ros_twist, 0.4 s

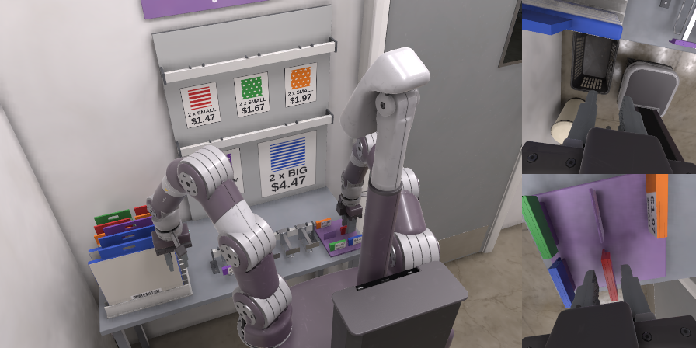R 496 -264 49, 0 0 -100, 100 0 0, 30. L 341 355 266, 0 0 -100, 0 -100 0, 30. Base. Camera -511 324 1184, 77 -21 -61, -30 -95 -6

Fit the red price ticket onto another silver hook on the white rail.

right_twist: {linear: {x: -0.001, y: -0.002, z: -0.001}, angular: {x: 0.00, y: 0.00, z: 0.00}}
right_gripper: {position: 0.007}
left_twist: {linear: {x: 0.000, y: 0.000, z: 0.000}, angular: {x: 0.00, y: 0.00, z: 0.00}}
left_gripper: {position: 0.030}
cmd_vel: {linear: {x: 0.000, y: 0.000}, angular: {z: 0.000}}
